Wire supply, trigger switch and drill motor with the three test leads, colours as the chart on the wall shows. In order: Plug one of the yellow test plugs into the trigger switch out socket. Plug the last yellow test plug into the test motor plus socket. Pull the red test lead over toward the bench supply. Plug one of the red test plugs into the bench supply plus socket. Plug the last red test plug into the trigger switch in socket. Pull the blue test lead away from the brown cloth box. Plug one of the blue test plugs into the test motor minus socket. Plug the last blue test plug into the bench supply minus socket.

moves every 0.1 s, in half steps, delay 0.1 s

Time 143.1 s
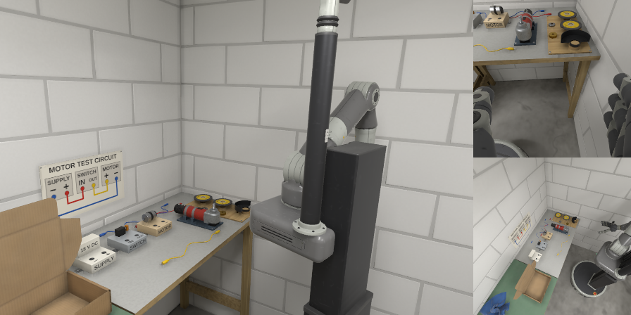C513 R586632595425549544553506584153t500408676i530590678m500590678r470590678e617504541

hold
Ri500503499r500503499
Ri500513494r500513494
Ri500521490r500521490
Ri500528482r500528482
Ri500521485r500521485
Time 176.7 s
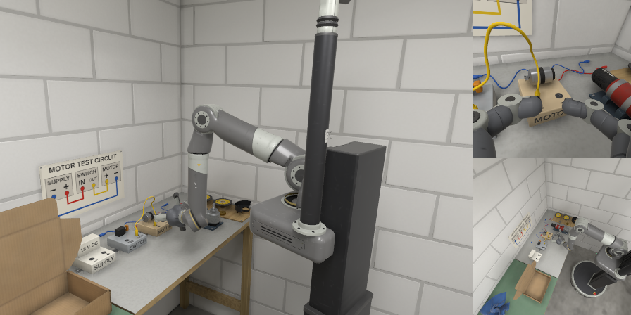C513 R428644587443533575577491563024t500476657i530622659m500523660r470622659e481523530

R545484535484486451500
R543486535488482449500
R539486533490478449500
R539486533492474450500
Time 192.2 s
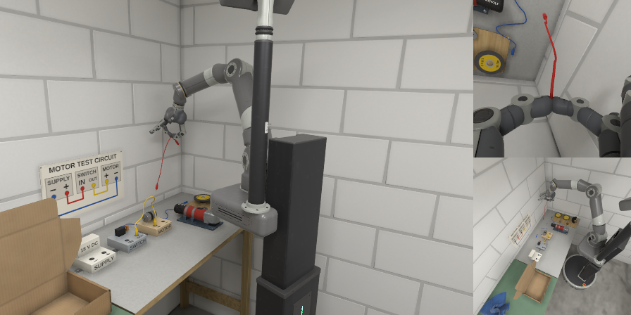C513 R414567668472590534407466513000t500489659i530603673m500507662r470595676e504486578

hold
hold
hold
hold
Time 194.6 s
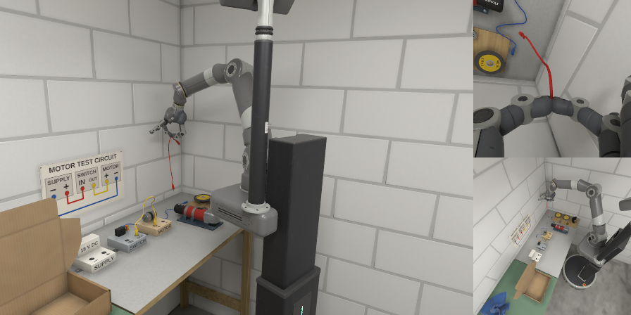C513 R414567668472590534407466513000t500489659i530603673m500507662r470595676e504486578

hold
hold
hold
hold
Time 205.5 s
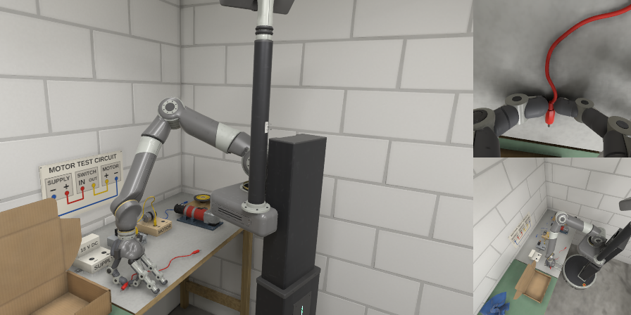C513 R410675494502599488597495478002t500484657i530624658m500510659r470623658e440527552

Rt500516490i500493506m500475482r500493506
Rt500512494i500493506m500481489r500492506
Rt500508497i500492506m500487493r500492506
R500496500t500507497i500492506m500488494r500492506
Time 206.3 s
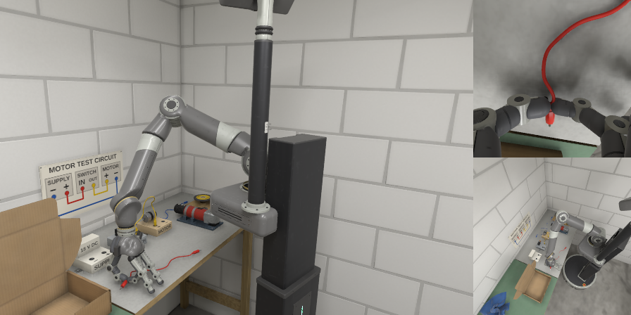C513 R410670494502599488597495477000t500486657i530607670m500508659r470606670e442523553

R500470500i500493504r500492505
R500478500r500492504
Rm500486492r500495502
R500498500
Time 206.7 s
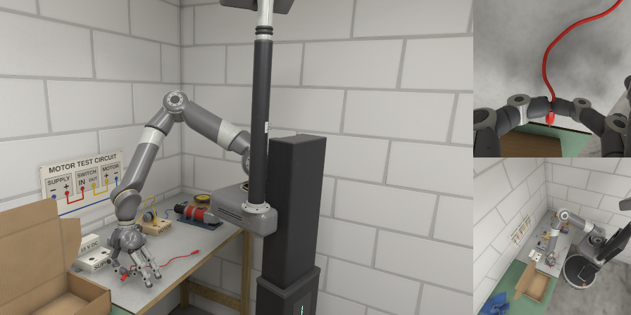C513 R410665494502599488597496477000t500486657i530601674m500509660r470597675e444520554

Ri500498501r500497501
hold
Ri500509494r500509496
Ri500517489r500518490
Ri500517489
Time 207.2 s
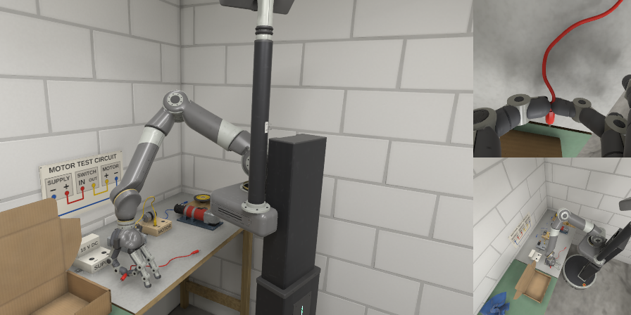C513 R410665494502599488597495478000t500486657i530603672m500509660r470599674e444520554

Ri500516488r500517489
Ri500513489r500516488
Rr500513489
hold
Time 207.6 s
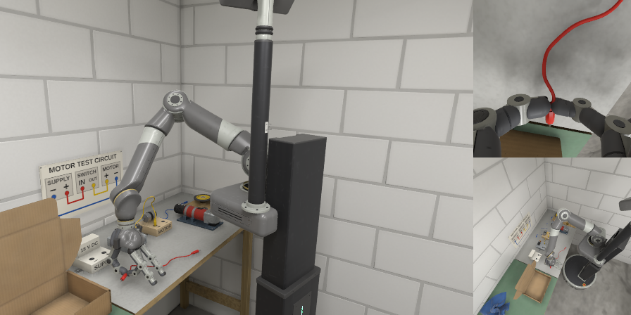C513 R410665494502599488597495478000t500486657i530624657m500509660r470623659e444520554

Rr500504496
hold
hold
R497482508510494497500
R493466517518488495500
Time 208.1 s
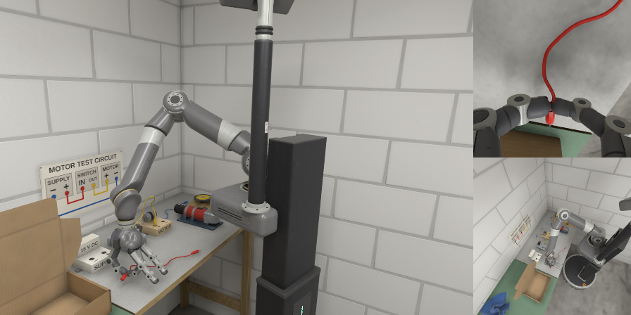C513 R410664495503600491598495479000t500486657i530626655m500509660r470623658e444519553

R488464523526484494500
R484470529534480495500
R482476531542476495500
R482480531546474496500
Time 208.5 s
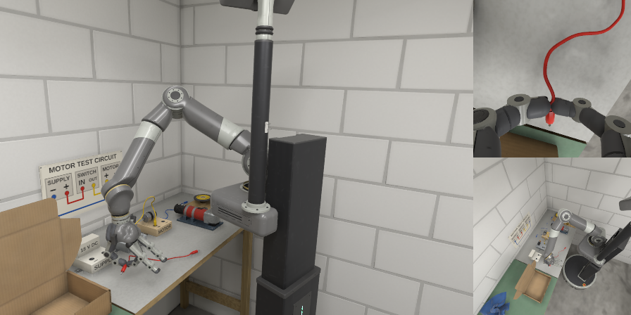C513 R407657502507599515600494493000t500486657i530626655m500509660r470623658e444515541

R478482532548472498500
R476482530548474502500
R478484528548474504500
R480484528549472508500e497514410
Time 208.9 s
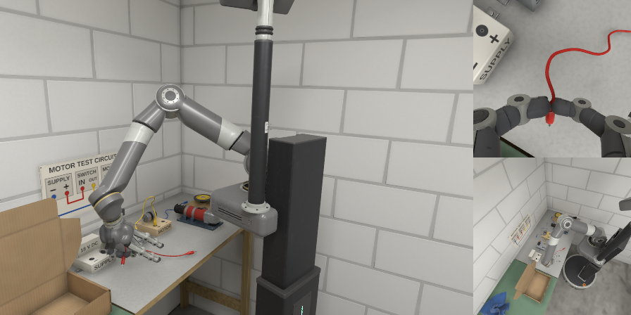C513 R402654508501589545599494510000t500486657i530626655m500509660r470623658e442515521

R478484526547472510500
R478484526545474515500
R478486524545472517500
R478486522546472519500
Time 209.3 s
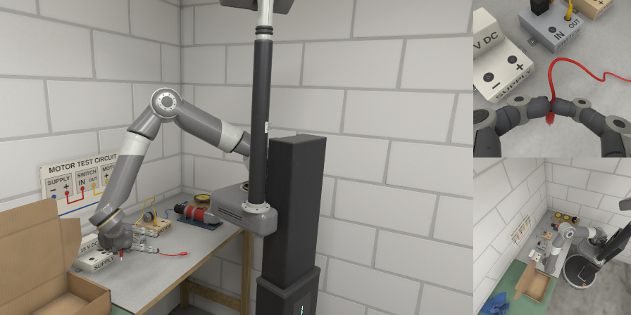C513 R397650515482569571596496528000t500486657i530626655m500509660r470623658e443519503

R475486520542472523500
R473488518540470525500
R471488514538470525500
R467490511536472527500
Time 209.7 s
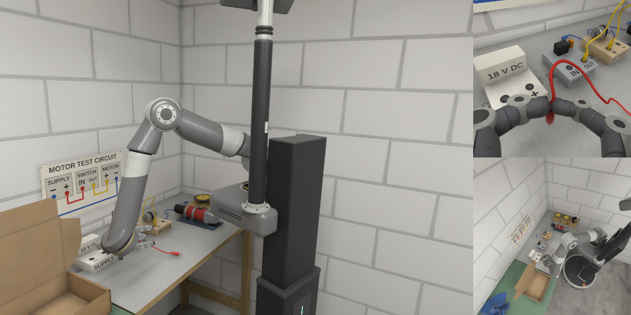C513 R391646520457540581588499548000t500486657i530626655m500509660r470623658e445527485

R463494513530476524500
R461500517521480518500e499554466
R460506527515486515500e489546491
R459512535509492509500e486542501
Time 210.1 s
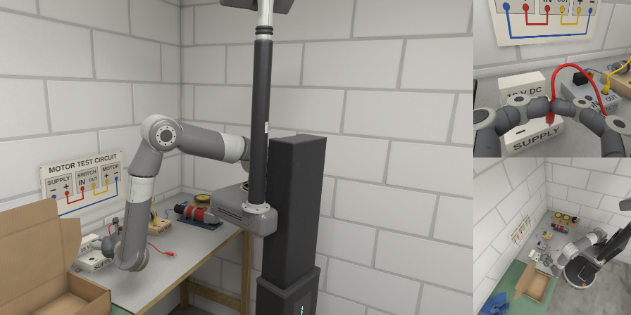C513 R381645524438514577578502562000t500486657i530626655m500509660r470623658e445539477

R465514537504496504500e485530511
R472514532
R480510524
R489506517
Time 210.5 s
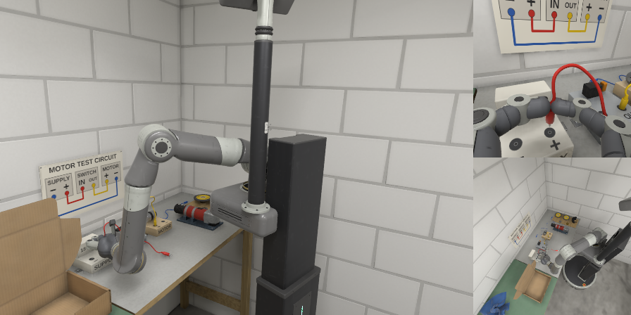C513 R374648530437512577577502563000t500486657i530626655m500509660r470623658e442544480

R497502508
hold
hold
hold
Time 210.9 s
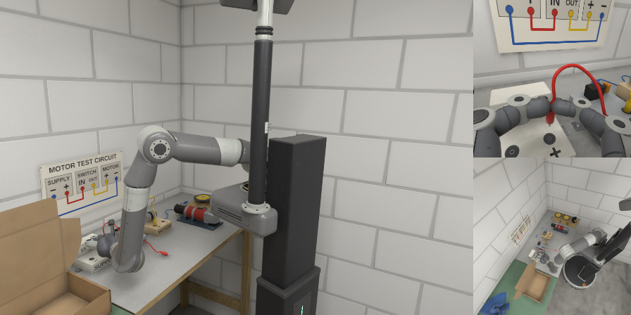C513 R374648532437512577577502563000t500486657i530626655m500509660r470623658e442544481

R502508498496500498500
R504516496494500496500
R506516496496500496500
R504514496496500496500
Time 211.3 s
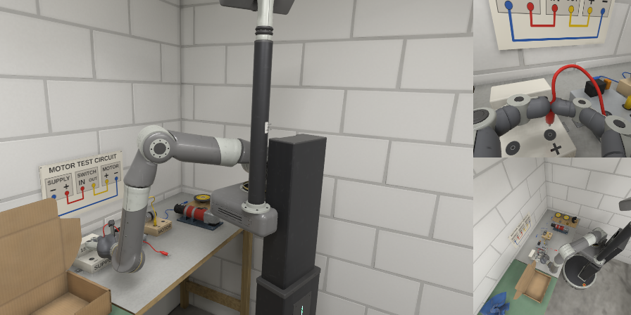C513 R374651531437515576577502563000t500486657i530626655m500509660r470623658e441545481

R500514500
R498512504
R496512506
R496512504
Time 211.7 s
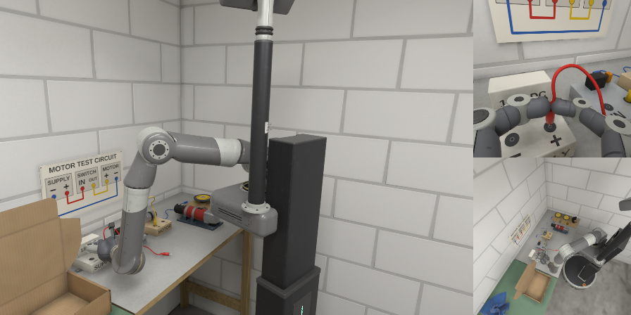C513 R374654531437517576577502563000t500486657i530626655m500509660r470623658e441546482

R500510502
R502508500
hold
R500504500
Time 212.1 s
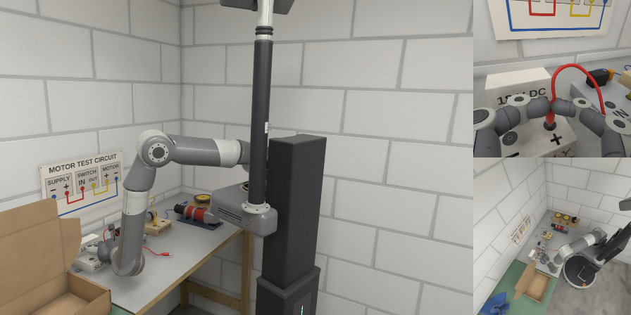C513 R374655532437517576577502563000t500486657i530626655m500509660r470623658e440548482

hold
hold
hold
R500510500
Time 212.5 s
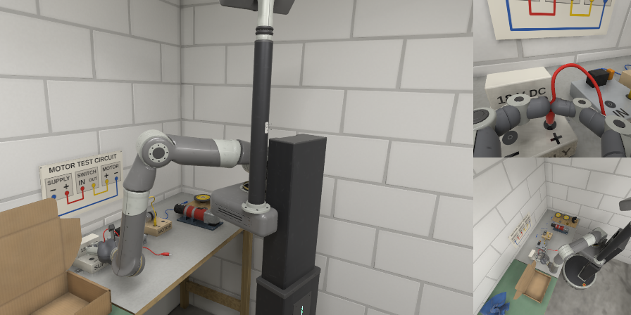C513 R374656532437517576577502563000t500486657i530626655m500509660r470623658e440548482

R498518502
R498522502
R500524500r500504496
R500526500
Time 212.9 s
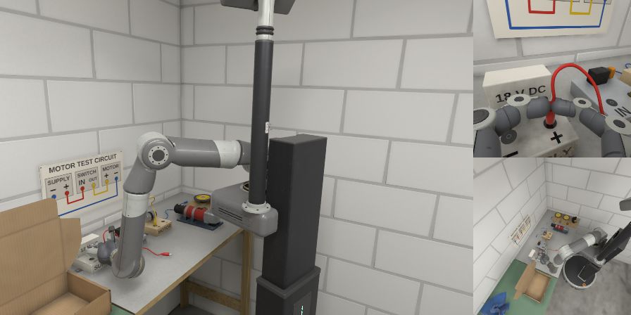C513 R374658532437517576578503563000t500486657i530626655m500509660r470624658e440550482

R498526500
R500520498500498498500
hold
hold
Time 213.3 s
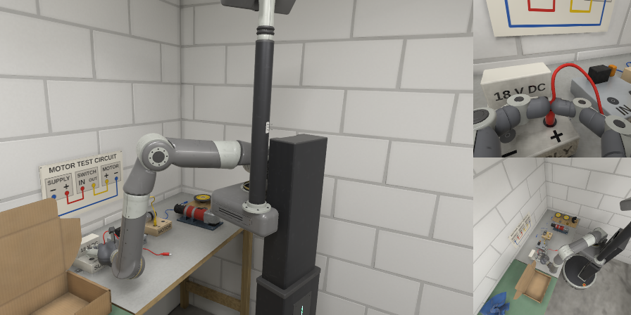C513 R373658532437517576577503563000t500486657i530626655m500509659r470624657e440551482

R500512498
R500504498
R500500498e498498504
R500496498
